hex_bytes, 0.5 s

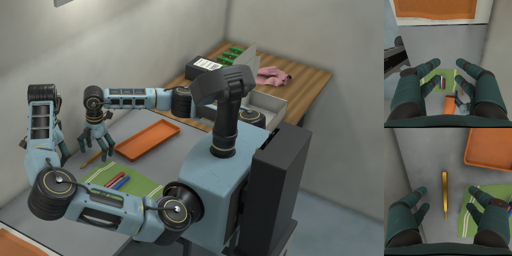R -262 1130 1445, 1 100 -1, 87 -1 -50, 76, tips 19 -46 131, 19 46 131, -19 46 131, -19 -46 131. L -335 932 1126, 1 100 0, -85 0 53, 27, tips 19 22 131, 19 -22 131, -19 -22 131, -19 22 131. Base. Camera 1162, 4 57 82, 100 -7 0

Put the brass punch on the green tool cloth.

8057F68018008008007D280088577380075B747800755747800891753800800800800800800C13800800800800800800800800800800800800800800800
